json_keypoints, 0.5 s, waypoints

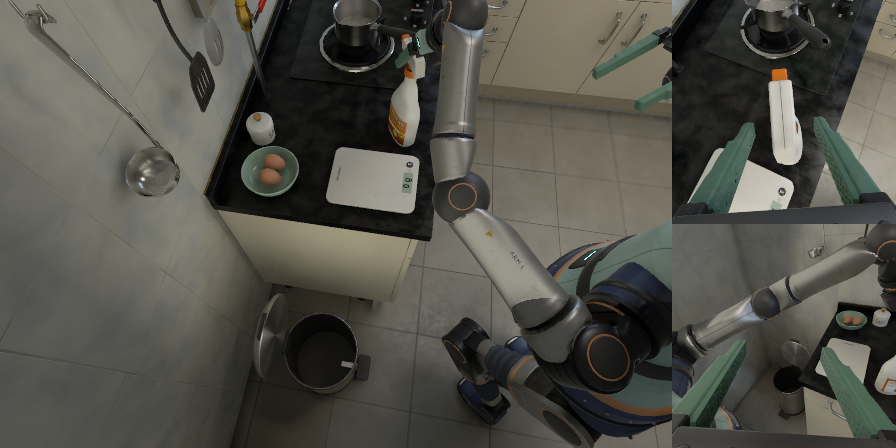R 316 -47 1215, 20 92 -33, 93 -28 -21, 80. L 662 50 1076, 54 -17 -82, -29 -96 0, 63. Camera 184 562 1680, 38 -22 -90, -57 -82 -4
{"right": {"points": [291.6, -157.6, 1255.0, 269.5, -32.8, 1225.9, 363.0, -61.3, 1204.7]}, "left": {"points": [597.1, 70.2, 1175.4, 649.7, 10.2, 1076.6, 674.1, 89.7, 1076.3]}}

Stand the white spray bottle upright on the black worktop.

{"right": {"points": [291.4, -157.5, 1255.2, 269.3, -32.8, 1226.1, 362.8, -61.2, 1204.9]}, "left": {"points": [547.0, 86.3, 1252.9, 597.0, 18.9, 1154.0, 625.7, 112.6, 1153.3]}}
